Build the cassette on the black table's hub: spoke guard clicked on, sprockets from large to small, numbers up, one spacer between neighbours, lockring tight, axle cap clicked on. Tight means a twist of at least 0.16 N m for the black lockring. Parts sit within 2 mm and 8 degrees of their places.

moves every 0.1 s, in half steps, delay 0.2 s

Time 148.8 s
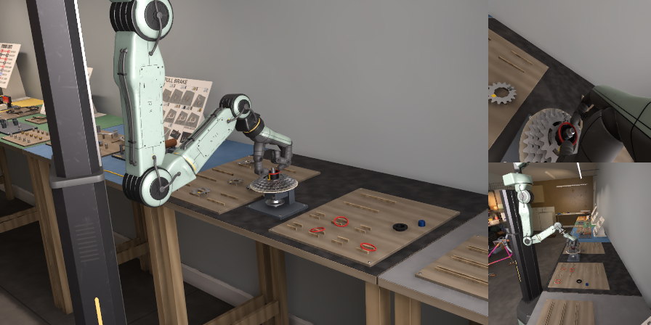C516 R511638696502600500584499554019t522529629i523582631m508553578r487550570e431615620

R500518500
R500518500
R500512500
R500506500
hold
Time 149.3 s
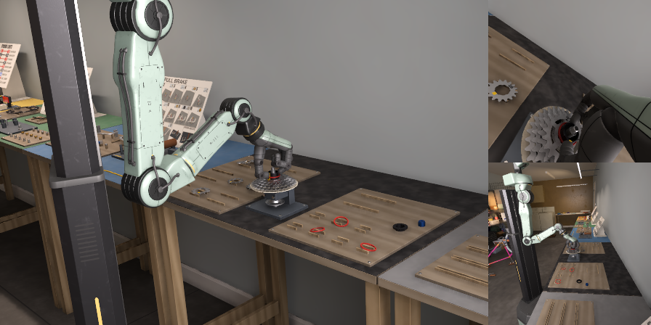C516 R511641696501600500584499554019t522529629i523582630m508553578r487551569e430615619

hold
Ri500496499
Rt500501500i500499500
Rt500499500i500501500
hold
Rt500498500i500502500
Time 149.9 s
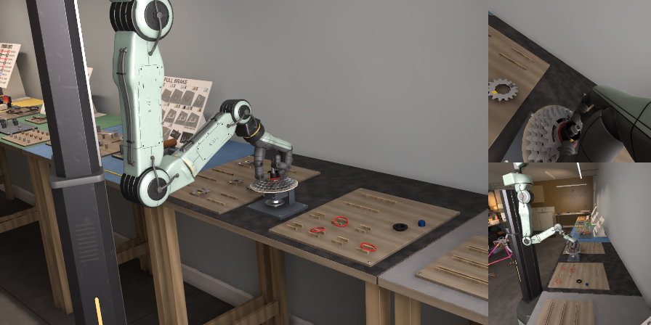C516 R511642696502600500584499554019t522529629i523582631m508553578r487551569e430614619

Rt500498500i500503500m500500502r500499502
Rt500497500i499504500m500499506r500498506
Rm500500507r500499506
Rm500500507r500499507
Rm500500505r500499505
